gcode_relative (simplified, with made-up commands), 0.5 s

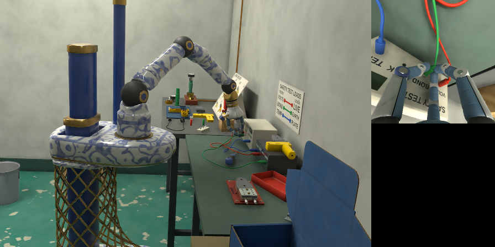R 481 427 49, 27 7 -96, -34 94 -3, 9, tips 0 -16 147, 7 7 144, -9 7 145. Base. Camera 518 -1493 573, -16 96 -25, 98 17 5

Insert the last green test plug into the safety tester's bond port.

G91 G1 X-8.4 Y-0.7 Z-4.7 A-0.1 B-5.3 C3.1 S15.3
M100 (thumb) 0.0 -8.2 3.8
M100 (index) 7.1 3.6 5.7
M100 (middle) -9.9 5.6 5.7
